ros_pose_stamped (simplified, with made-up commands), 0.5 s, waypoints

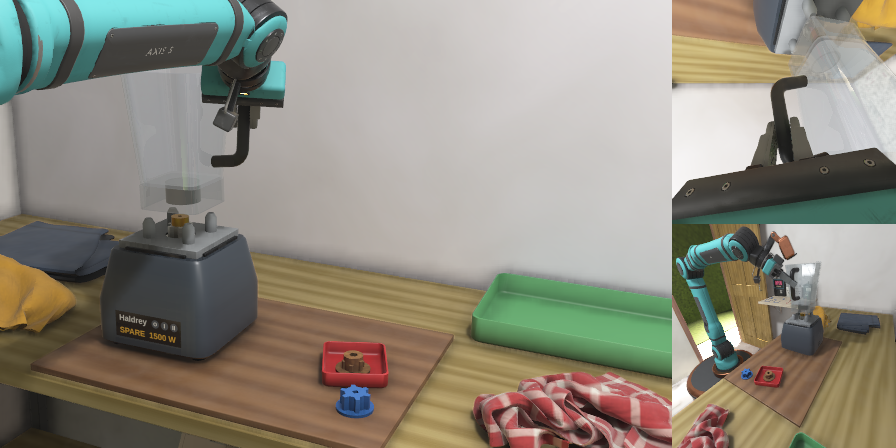R 680 -211 370, 77 8 -63, -7 100 4, 18. Camera -452 -322 539, 96 -3 -28, -2 -100 3
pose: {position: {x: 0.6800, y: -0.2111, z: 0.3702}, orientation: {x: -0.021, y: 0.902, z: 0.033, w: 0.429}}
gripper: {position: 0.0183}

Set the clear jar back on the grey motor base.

pose: {position: {x: 0.6763, y: -0.2094, z: 0.3561}, orientation: {x: -0.017, y: 0.901, z: 0.043, w: 0.431}}
gripper: {position: 0.0000}
